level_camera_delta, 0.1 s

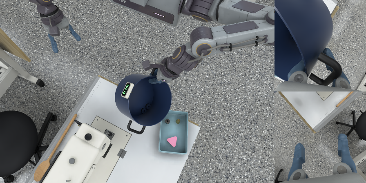R -251 647 423, 19 92 -35, -82 -5 -58, 72. L 54 721 324, -47 88 5, 17 3 99, 10. Camera 918, -1 94 35, 100 1 0

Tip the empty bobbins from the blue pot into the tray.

R500500500500500500500 L519497481513493521496
